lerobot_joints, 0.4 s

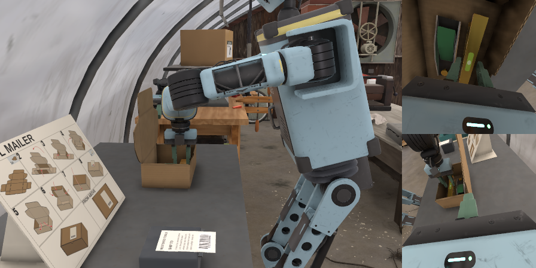R joints 87 51 -83 73 146 -66 -91, 543 -217 182, -1 89 -45, 100 1 0, 0. L joints 95 11 -104 92 78 -75 -7, 419 -3 49, -1 0 -100, -100 0 1, 36. Torso joints 478. Base. Camera 255 1182 446, 8 -97 -24, -100 -8 0
{"right_j1.pos": 87.0, "right_j2.pos": 50.6, "right_j3.pos": -83.2, "right_j4.pos": 72.9, "right_j5.pos": 146.4, "right_j6.pos": -65.5, "right_j7.pos": -91.0, "right_grip.pos": 0, "left_j1.pos": 94.9, "left_j2.pos": 11.1, "left_j3.pos": -103.6, "left_j4.pos": 91.8, "left_j5.pos": 78.2, "left_j6.pos": -74.7, "left_j7.pos": -6.6, "left_grip.pos": 32, "t1.pos": 477.8, "forward.pos": 0.0, "left.pos": 0.0, "turn_left.pos": 0.0}

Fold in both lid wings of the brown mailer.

{"right_j1.pos": 87.2, "right_j2.pos": 50.6, "right_j3.pos": -83.3, "right_j4.pos": 73.1, "right_j5.pos": 146.3, "right_j6.pos": -65.4, "right_j7.pos": -90.9, "right_grip.pos": 0, "left_j1.pos": 103.1, "left_j2.pos": 17.6, "left_j3.pos": -98.8, "left_j4.pos": 99.3, "left_j5.pos": 85.6, "left_j6.pos": -80.6, "left_j7.pos": -7.8, "left_grip.pos": 2, "t1.pos": 477.5, "forward.pos": 0.2, "left.pos": -0.1, "turn_left.pos": 0.0}
